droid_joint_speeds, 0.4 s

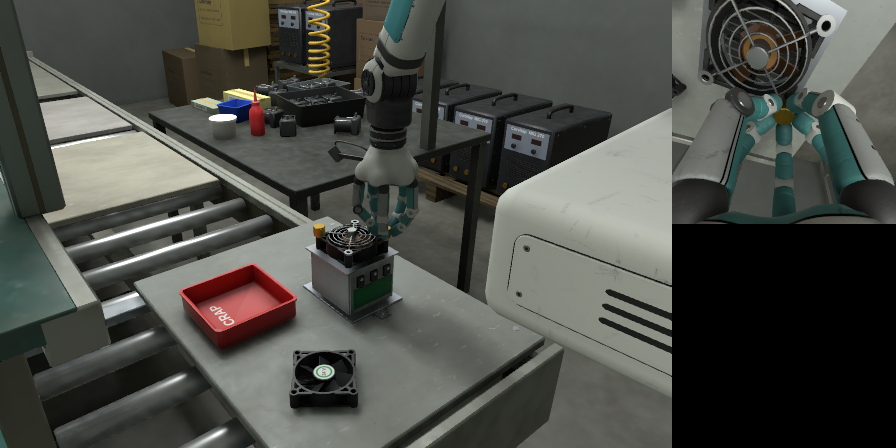R joints 18 56 93 0 31 107, 588 -175 144, 0 0 -100, -58 -82 0, 17, tips 0 -17 147, 16 -5 147, 9 13 147, -10 13 147, -16 -6 147. Torso joints 855. Base. Camera 28 453 566, 66 -60 -44, -68 -73 -1

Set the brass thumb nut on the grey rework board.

[0.00, -0.01, 0.02, 0.02, -0.04, -1.97, 0.99, 0.000, 0.009, -0.005, -0.015, 0.005, -0.009, -0.008, -0.010, -0.007, 0.006, -0.011, -0.007, 0.014, 0.005, -0.009, 0.000, 0.000, 0.000, 0.000]
